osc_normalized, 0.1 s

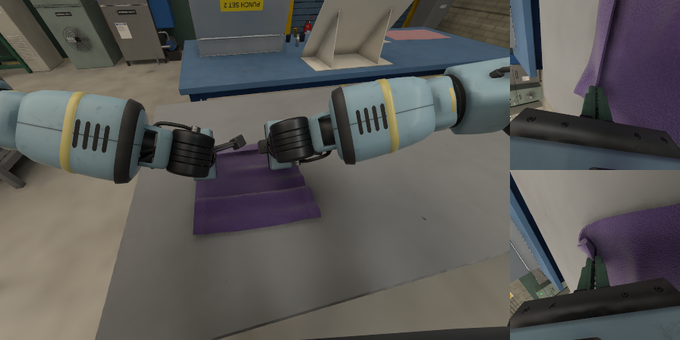R 633 -68 24, 71 7 -70, -70 -8 -71, 4. L 610 103 24, 72 6 -70, -69 -6 -72, 2. Base. Head -3 48. Camera 230 -4 379, 67 -3 -74, -5 -100 0

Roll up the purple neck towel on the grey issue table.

[0.000, 0.000, 0.000, 0.000, 0.000, 0.000, 0.96, -0.005, -0.002, 0.001, 0.000, 0.000, 0.000, 0.99, 0.000, 0.000, 0.000, 0.000, 0.000]
